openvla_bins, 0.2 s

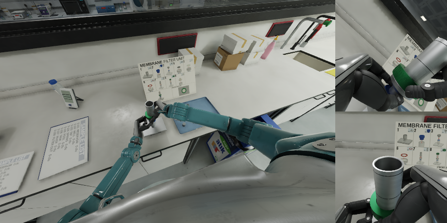R -91 14 629, -63 51 59, -5 -78 62, 76, tips 14 1 124, 21 92 126, 4 92 126. L -98 41 658, 76 -50 42, 65 60 -46, 10, tips 16 -29 124, 15 -63 126, 7 -45 65. Base. Camera 653, 0 -62 -78

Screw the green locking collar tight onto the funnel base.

127 127 127 127 97 90 202 128 128 128 128 128 128 128 128 128 128 128 128 128 128 128 0 128 128 128 128 128 128 128 128 128 128 128 128
